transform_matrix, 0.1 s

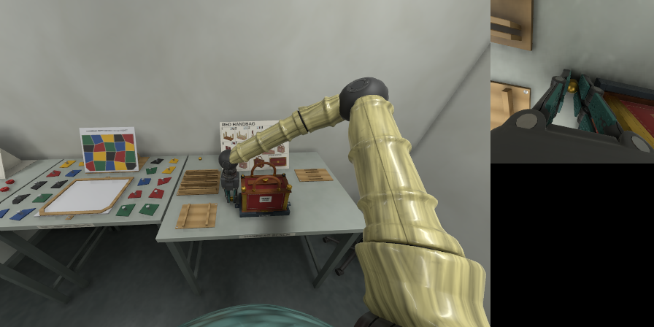R 697 -104 20, 0 0 -100, -28 -96 0, 18. Base. Camera 135 -23 648, 78 -21 -59, -26 -97 0
matrix: 0.960 -0.279 -0.002 0.697 -0.279 -0.960 -0.002 -0.104 -0.001 0.002 -1.000 0.020; gripper: 0.018
base: 0.000 0.000 0.000

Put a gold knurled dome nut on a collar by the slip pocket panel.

matrix: 0.960 -0.279 -0.002 0.696 -0.279 -0.960 -0.002 -0.103 -0.001 0.003 -1.000 0.031; gripper: 0.000
